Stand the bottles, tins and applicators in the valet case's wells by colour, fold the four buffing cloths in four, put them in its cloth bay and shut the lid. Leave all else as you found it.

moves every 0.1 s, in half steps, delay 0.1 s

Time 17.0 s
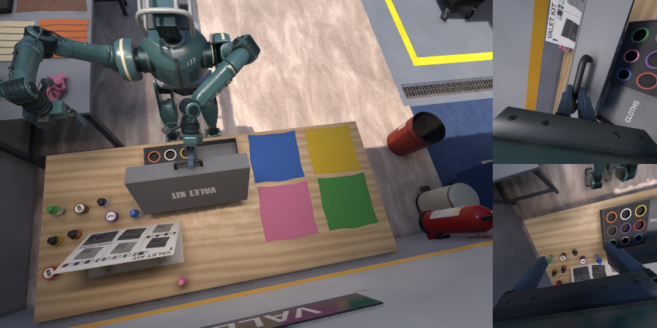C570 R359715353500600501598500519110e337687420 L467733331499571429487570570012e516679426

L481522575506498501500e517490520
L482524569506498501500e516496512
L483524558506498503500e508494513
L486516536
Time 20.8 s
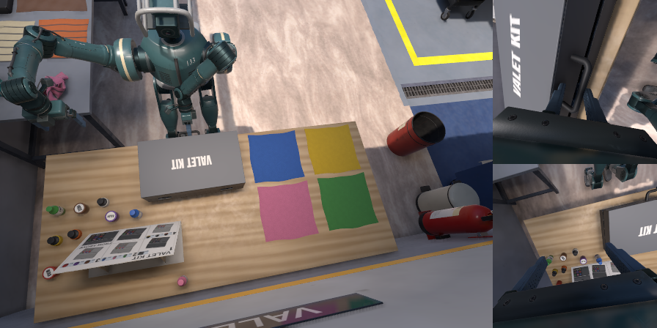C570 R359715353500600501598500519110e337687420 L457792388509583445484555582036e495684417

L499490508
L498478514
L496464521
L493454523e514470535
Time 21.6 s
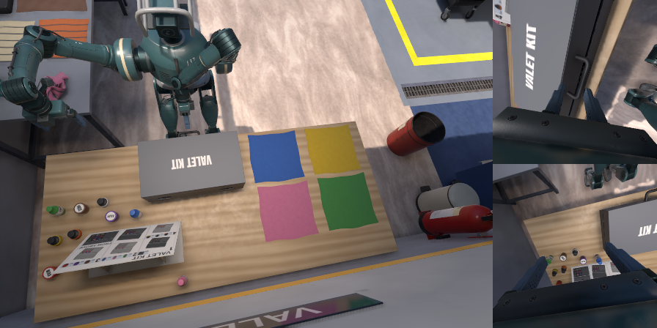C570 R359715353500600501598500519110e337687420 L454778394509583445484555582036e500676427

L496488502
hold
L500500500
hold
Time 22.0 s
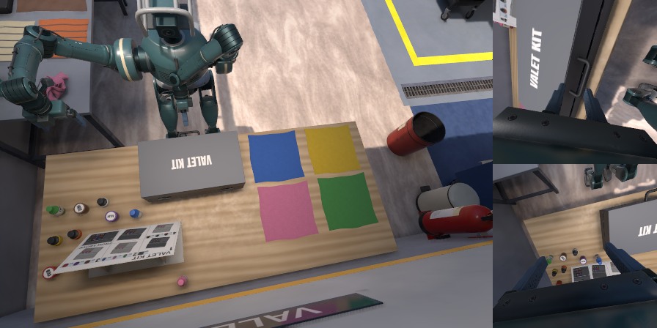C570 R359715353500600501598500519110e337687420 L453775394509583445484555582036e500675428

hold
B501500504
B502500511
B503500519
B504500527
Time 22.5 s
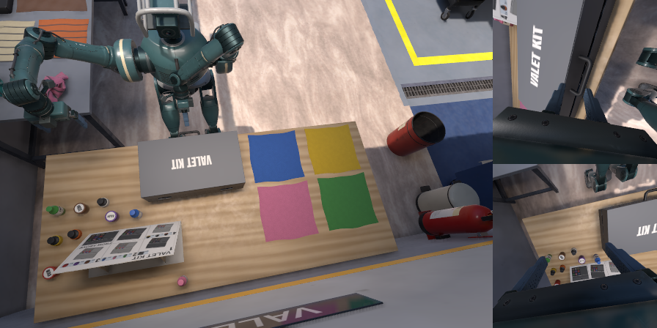C570 R362715350500600501598500522110e338687416 L456775394511583446482555581036e502675429

B506500535
B508501543
B509501550
B510501556
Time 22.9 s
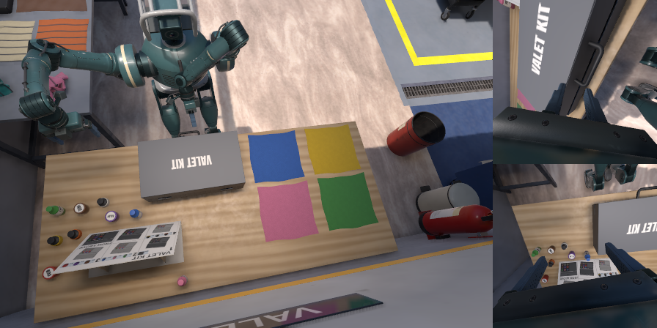C570 R379715339500600501594500533110e347687401 L466775394517583447472555578036e507675434

B510500561
B511501567
B512501572
L502500500500498502500 B513501577
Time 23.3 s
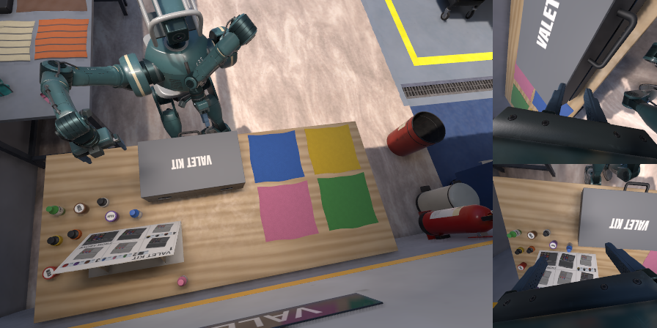C570 R407715326499600501586500551110e364687380 L482775396527583452458555572036e515675444

B514501580
L500500500500500500500 B514501582
B515501584
B515501585
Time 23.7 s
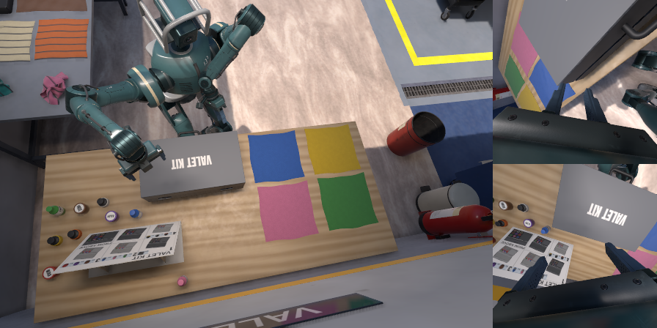C570 R445715316499600500571500570110e390687359 L501775403538583460441555559036e522675457

B515502586
B514502585
B514501584
B514501582
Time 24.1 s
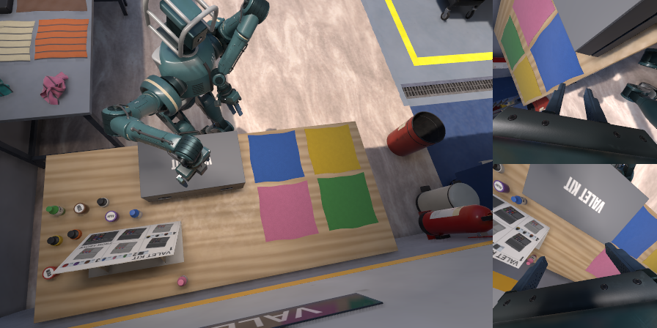C570 R486715317499600500552500586110e422687345 L519775415547583470428555542036e525675472

B514501579
B513501576
B512501572
B511501567
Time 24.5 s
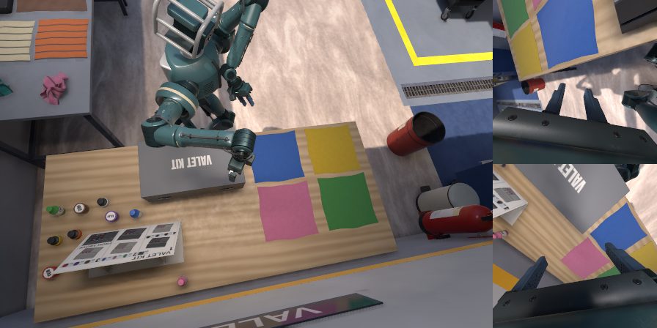C570 R521715326499600500531500595110e453687339 L531775429552583482420555525036e525675486

B511501561
B510501556
B509500549
B507500542
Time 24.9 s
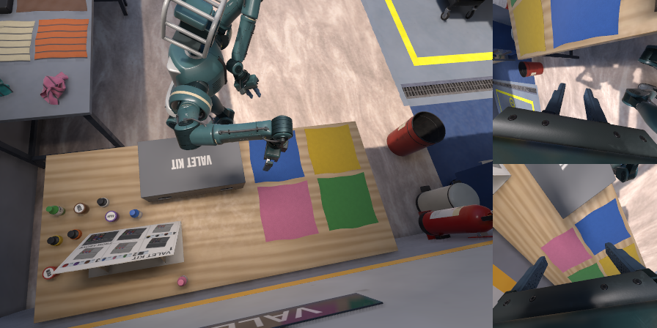C570 R546715338499600500515500599110e476687339 L539775441554583490417555511036e522675496

B506500535
B504500527
B503500519
B502500511
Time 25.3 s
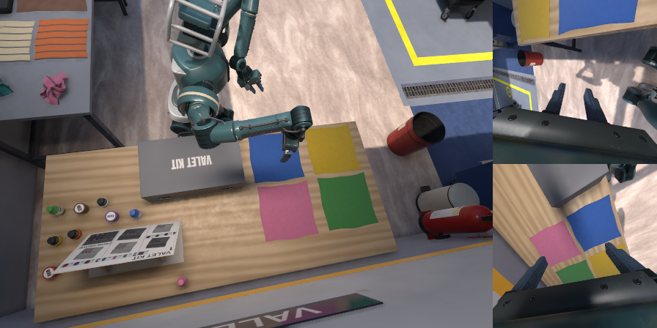C570 R558715346499600500506500600110e488687341 L542775447555583495417555504036e520675501

hold
hold
hold
hold
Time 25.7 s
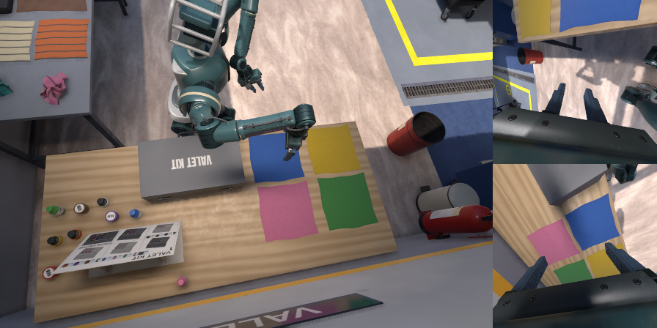C570 R558715346499600500506500600110e489687341 L542775448555583496417555504036e520675502

hold
R490510487498494504460
R479520472495488509460
R466530454491480513460
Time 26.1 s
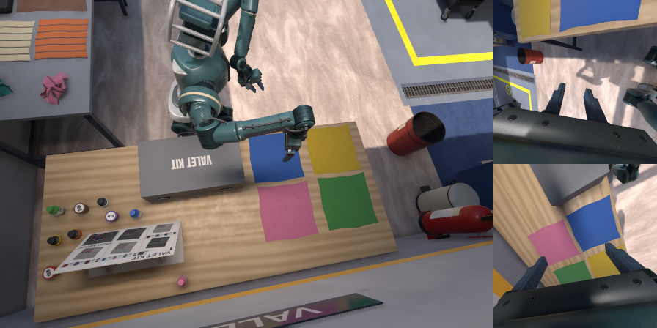C570 R556717343496600498501502600100e488688339 L542775448555583496417555504036e520675502

R457538443490476515466e474508485
R452542437488472518500e467500492
R450542437488472518500e466494498
R452542437488472520500e468494500
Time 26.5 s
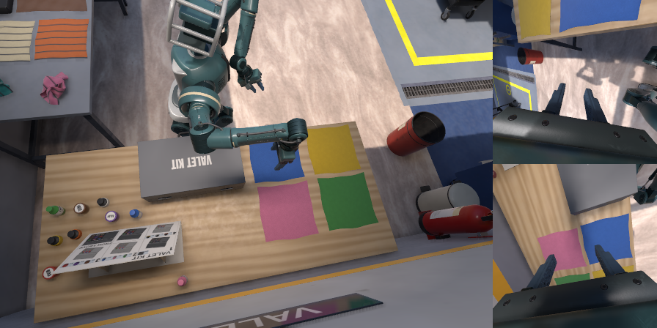C570 R547725331486598489481508598066e481689337 L542775448555583496417555504036e520675502

R454542437488472520500e470494500
R454542437488472520500e471500497
R454542435488472518500e471500497
R452542435488472518500e471508493
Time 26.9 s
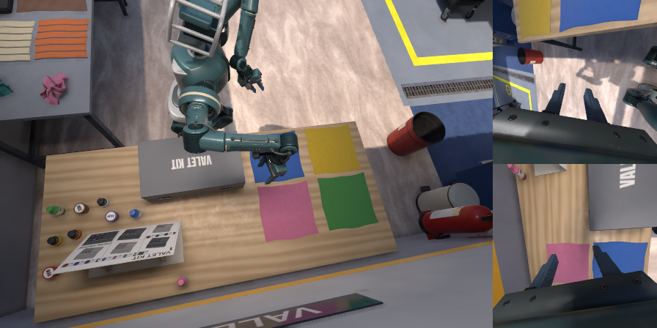C570 R537734317476594477460512591066e475689336 L542776448555583496417555504036e520675502

R454540437488472518500e472514487
R456542437488472520500e475506495
R454540437488474520500e476500499
R454540437486474518500e471508495
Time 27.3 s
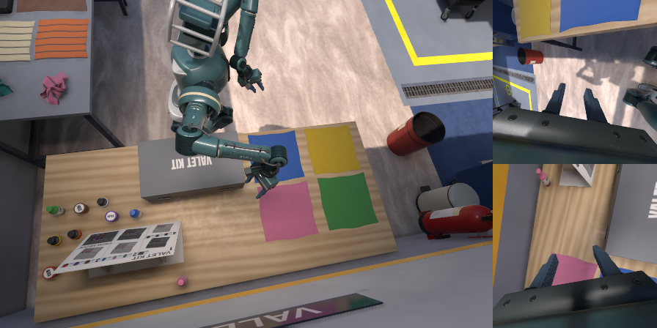C570 R527743304470588464441512580066e469690335 L542775448555583496417555504036e520675502

R454540435488472518500e471516489
R456540435488472520500
R456540435488472520500
R456540437488472518500
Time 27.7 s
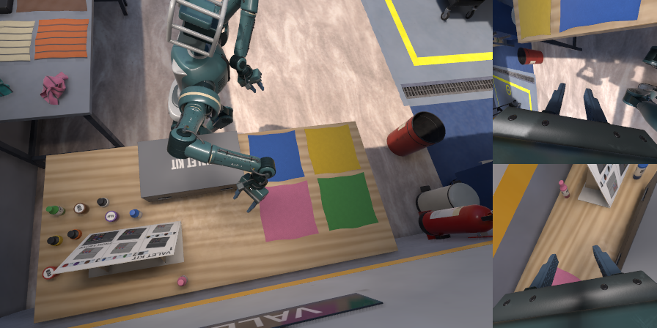C570 R517752290467580450425510565066e463694333 L542775448555583496417555504036e520675502

R456542435488472518500
R455544431488476518500
R455546429488478518500
R455548429488482516500
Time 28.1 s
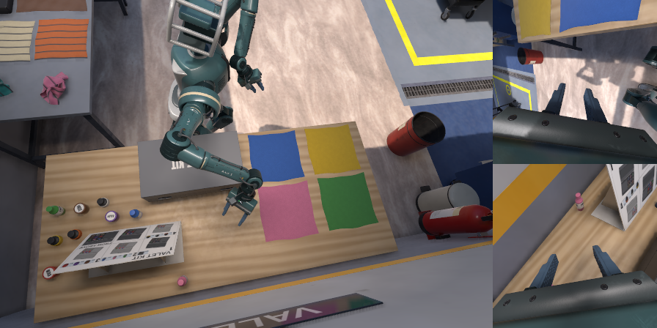C570 R508761275468572438413504549066e459696332 L542775448555583496417555504036e520675502

R455550429489486511500
R455550429491490509500
R457552429491494509500
R459554430491500507500
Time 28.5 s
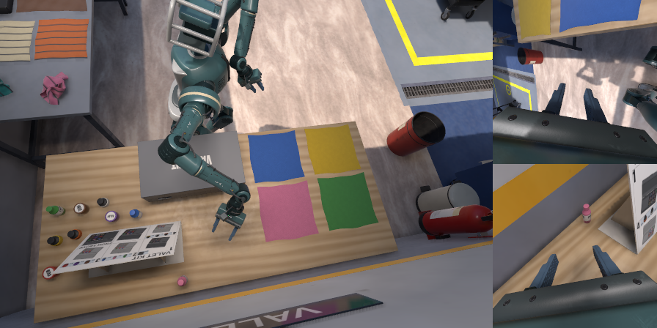C570 R499772260468565431409500542066e458700329 L542775448555583495417555504036e520675502

R459554430492504503500
R459554430492504503500
R459554430492504503500
R461556430492506503500
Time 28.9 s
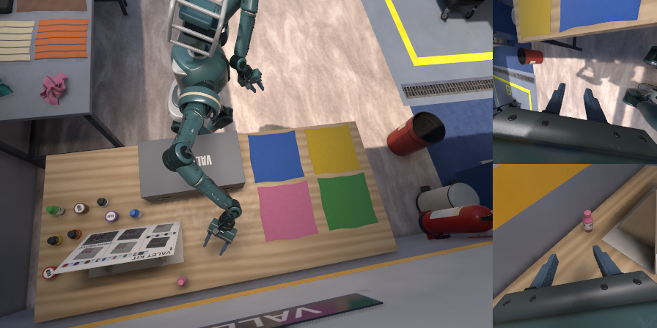C570 R490784246464560428410499544066e461709324 L542775448555583495417555504036e520675502

R464552432492506503500
R470542447494504501500
R480526466496502500500
R490510483
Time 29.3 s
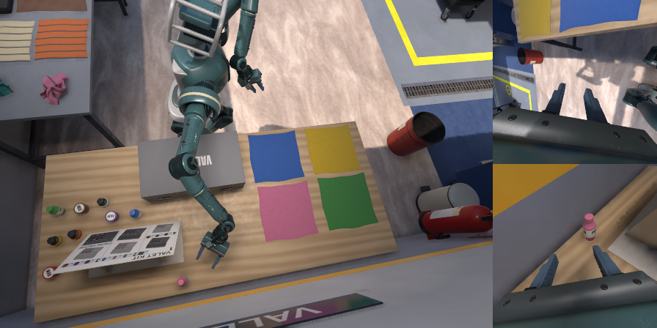C570 R484793234461556427412500547066e464718321 L542775448555583496417555504036e520675502

R497504494498502500500
hold
hold
hold
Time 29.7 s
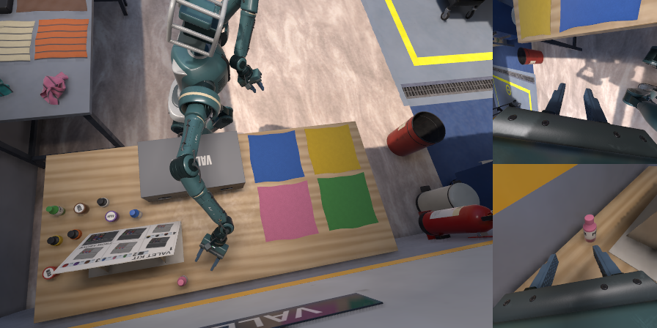C570 R483793234461556427412500547066e465720320 L542775448555583496417555504036e520675502

R491504495
R478510486
R465518478
R458522473
R454524469
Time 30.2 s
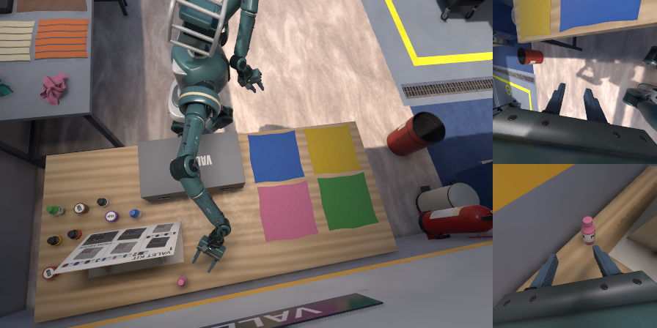C570 R478796230461556427412500548066e465721320 L542775448555583496417555504036e520675502

R452522469
R452522469
R454524467
R459526465
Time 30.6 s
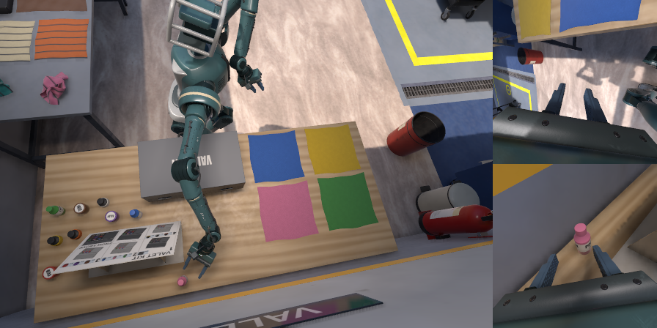C570 R468801224461556427412500548066e465726319 L542775448555583496417555504036e520675502

R463530464
R467532462
R471532461
R480526468
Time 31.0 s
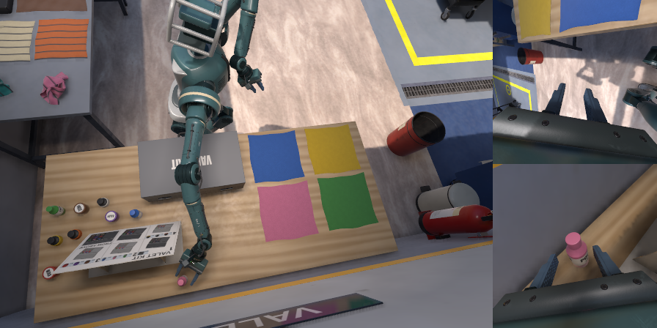C570 R460807216461556427412500548066e468739317 L542775448555583495417555504036e520675502

R487518479
R495508491
R498502496
hold
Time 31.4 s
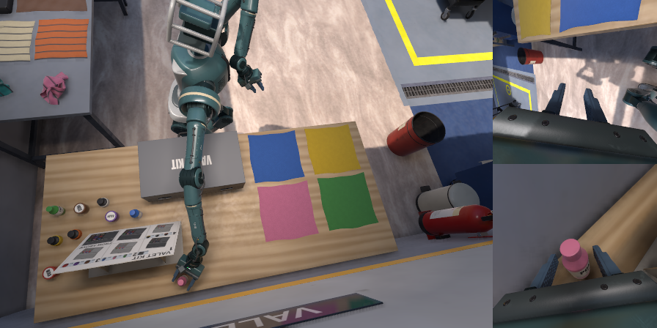C570 R458811212461556427412500548066e469745318 L542775448555583496417555504036e520675502

hold
R500500500500500500495
hold
R500500500500500500495
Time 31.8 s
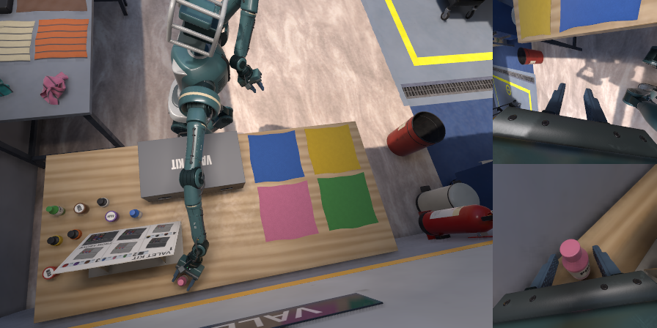C570 R458811212461556427412500548061e469745318 L542775448555583496417555504036e520675502

hold
R500500500500500500495
hold
R500500500500500500495
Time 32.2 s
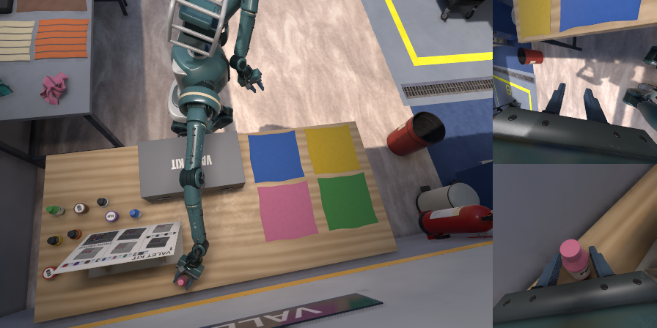C570 R458811212461556427412500548052e469745318 L542775448555583496417555504036e520675502

hold
R500500500500500500495
hold
R500500500500500500495
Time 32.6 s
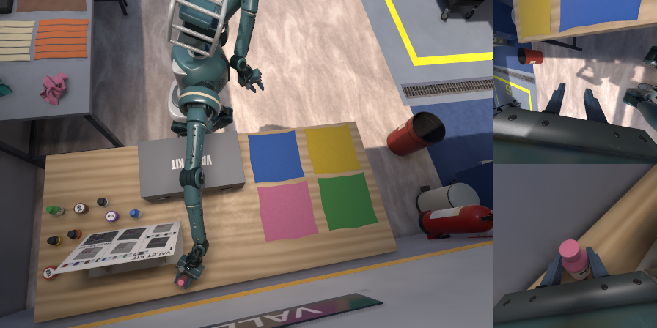C570 R458811212461556427412500548042e469745318 L542775448555583496417555504036e520675502

hold
R500500500500500500495
hold
R500500500500500500495
hold
R500500500500500500504
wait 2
R505494505
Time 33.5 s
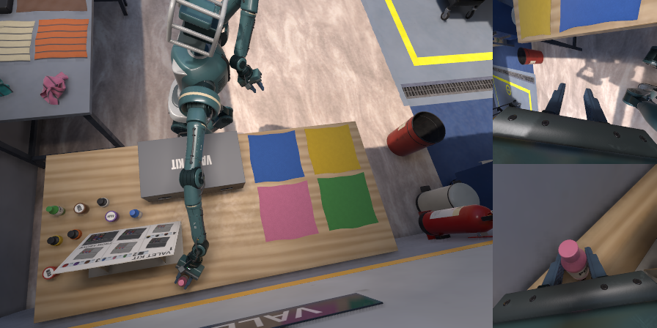C570 R458811212461556427412500548038e469745318 L542775448555583496417555504036e520675502

R509486511
R516474516
R523470523
R532468528
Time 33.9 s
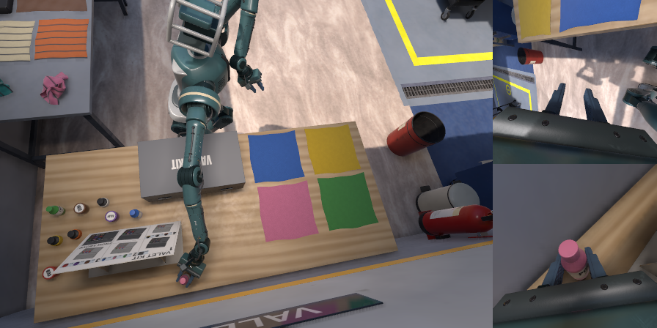C570 R461806215461556427412500547038e467737318 L542775448555583496417555504036e520675502

R538468534
R547468541
R552466546
R556466548500498500500
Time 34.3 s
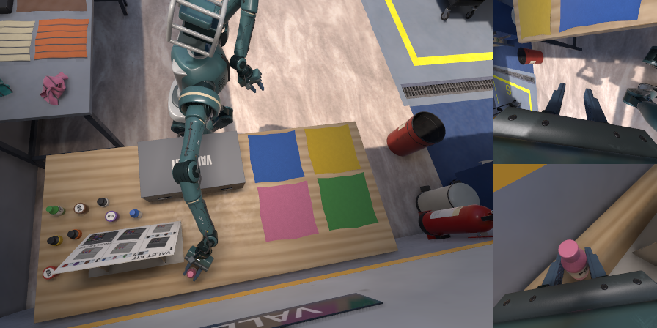C570 R471800223461556427412500547038e465726319 L542775448555583496417555504036e520675502

R556466546500496500500
R556466548500492500500
R558466547502490500500
R565466553502484500500
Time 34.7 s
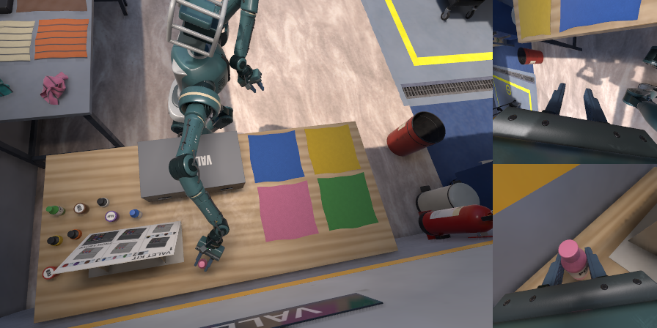C570 R483792234465556425410500543038e464717321 L542775448555583496417555504036e520675502

R569466556500480500500
R574464560500474500500
R578462561500470500500
R580460563500466500500
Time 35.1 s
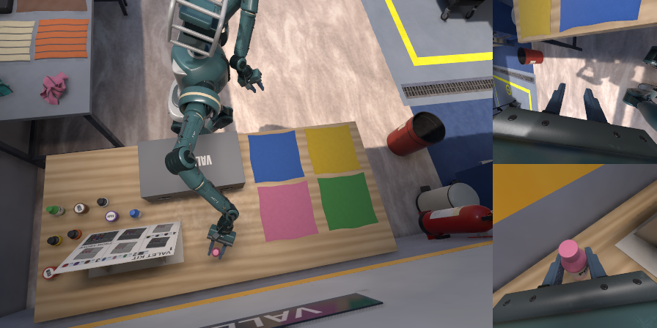C570 R498784246479556420403500526038e462708325 L542775448555583496417555504036e520675502

R580462563500466500500
R580462565500464500500
R580462565500464500500
R578462565502464500500
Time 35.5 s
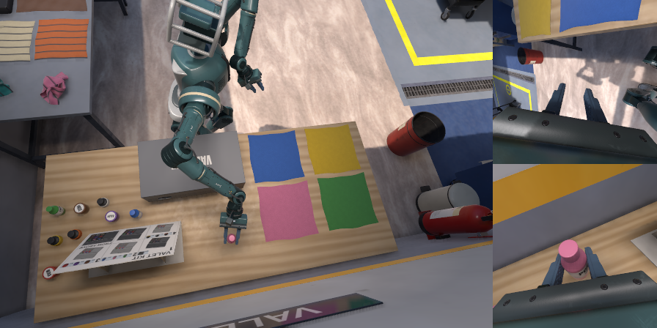C570 R515776260500556417400500500038e460701329 L542775448555583496417555504036e520675502

R576466565502466500500
R572470566500466500500
R570474566500464500500
R566478565500464500500
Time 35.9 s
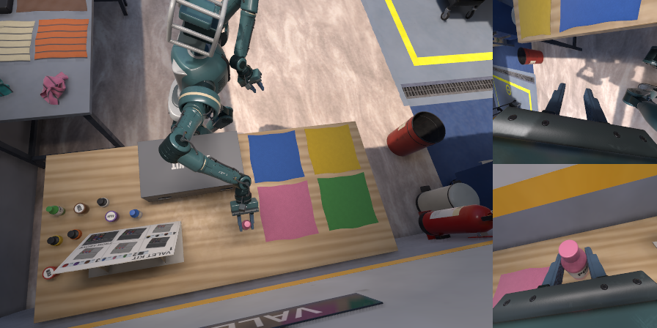C570 R531770274521556420403500475038e458697331 L542775448555583496417555504036e520675502

R564478565500464498500
R560482565500464498500
R558486568500464500500e494500501
R556488566500464500500e496502498
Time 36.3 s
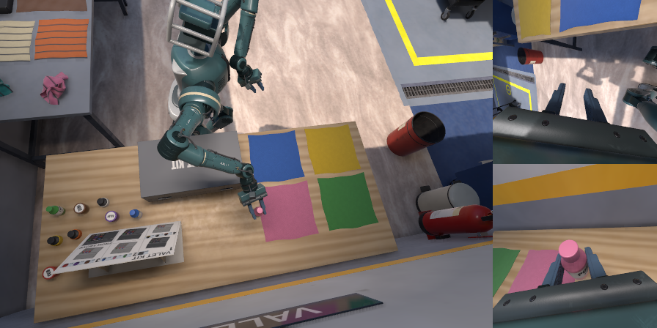C570 R544766288541556428413500450038e457696332 L542775448555583496417555504036e520675502

R554488566500466500500e500502498
R554488566500466500500
R554490568500464500500
R552490566500464500500
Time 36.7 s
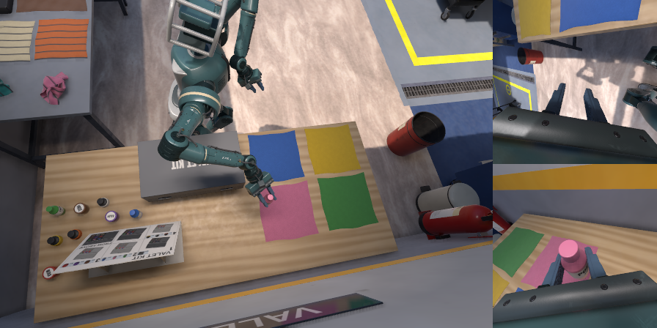C570 R555764302558556441429500430038e458696332 L542775448555583496417555504036e520675502

R552490566500464500500
R552488568502464500500
R553488570502464500500
R550488568500464500500
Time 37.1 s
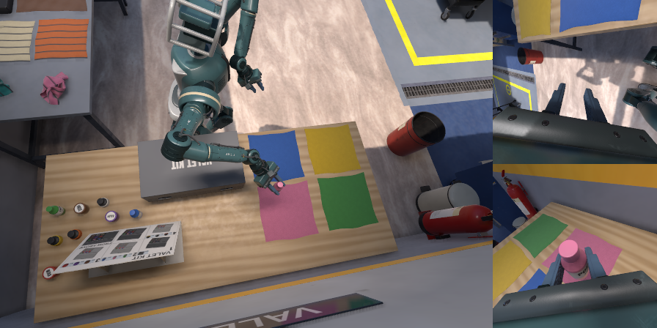C570 R566761316571556458449500414038e461695332 L542775448555583496417555504036e520675502

R550490568500464500500
R550488568500464500500
R550488568500464498500
R549488569500464498500e535494504
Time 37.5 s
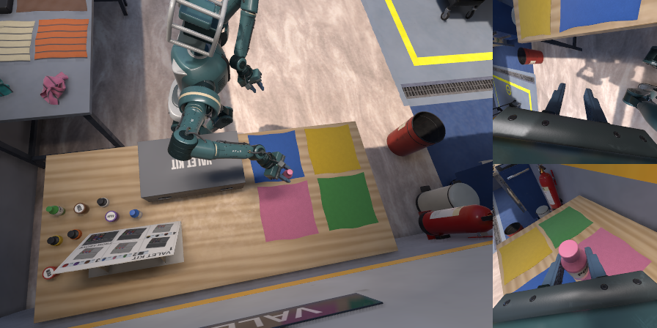C570 R577759331580556478473500404038e467694332 L542775448555583496417555504036e520675502

R549490571500466500500e539488507
R549488571500466500500
R546488567500466500500
R534490552500472500500
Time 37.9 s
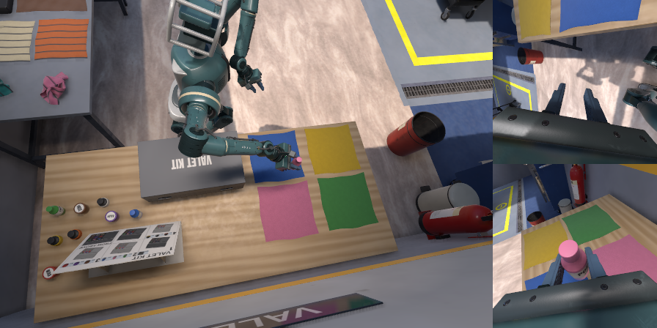C570 R587757346583556498498500400038e477690336 L542775448555583496417555504036e520675502

R522494536500482500500
R510496517500490498500
hold
hold
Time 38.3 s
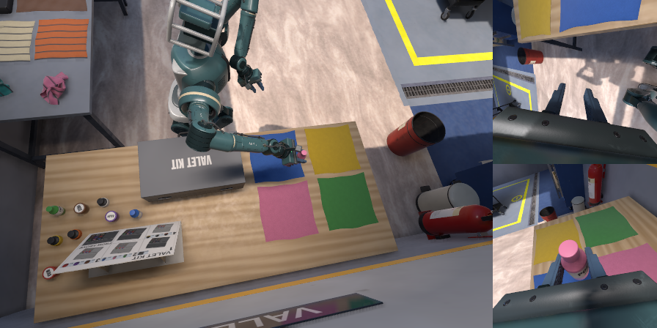C570 R590756350583556506507500400038e480688338 L542775448555583496417555504036e520675502

hold
R500500500
B499500496
B498500489
B497500481
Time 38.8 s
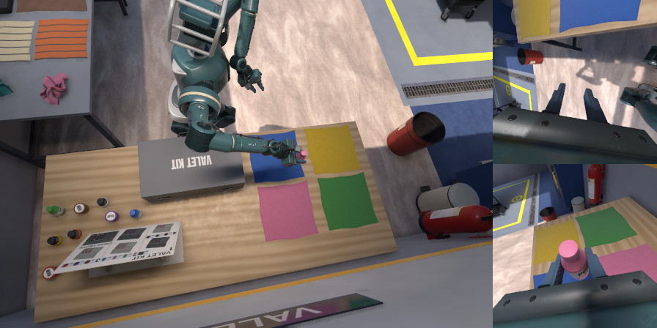C570 R589756349583556505506500400038e478688337 L541775447555583495417555505036e521675501

B496500473
B494500465
B493500457
B491501451
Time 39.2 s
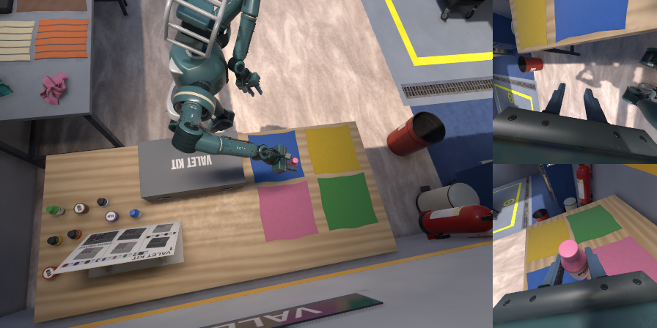C570 R576756337583556497496500400038e465688336 L538775439554583489418555513036e523675495

B490501444
B490501438
B489500433
B488501428
